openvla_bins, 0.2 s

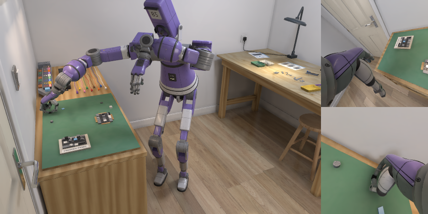R -651 37 1582, 0 89 46, -98 10 -18, 4, tips 18 33 107, 19 59 108, 7 43 67, -10 40 59. L -113 -99 1328, 0 89 46, 31 -43 84, 96, tips 15 12 123, 21 -106 124, 4 -106 125, -13 -107 122. Base. Camera 766, 0 -89 -46

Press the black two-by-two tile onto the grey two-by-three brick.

128 119 123 128 128 128 0 128 128 128 128 128 128 128 128 127 128 129 127 128 128 128 128 128 128 255 128 128 128 128 128 128 128 128 128 128 128 128 128 128 128
